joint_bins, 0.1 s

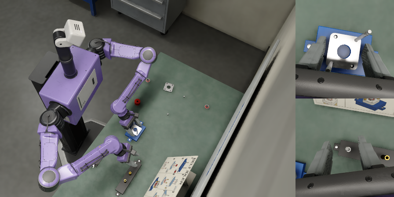R joints 99 67 69 132 32 69 46, 492 -194 135, 56 12 -82, 21 -98 0, 49. L joints 97 17 55 124 15 83 93, 406 12 36, 57 -9 -82, -15 -99 0, 68. Torso joints 813. Base. Camera 706 -690 1775, -16 47 -87, 92 38 4

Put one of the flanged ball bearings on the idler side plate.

128 128 128 128 128 128 128 133 131 129 130 130 131 129 126 184 128 128 128 128
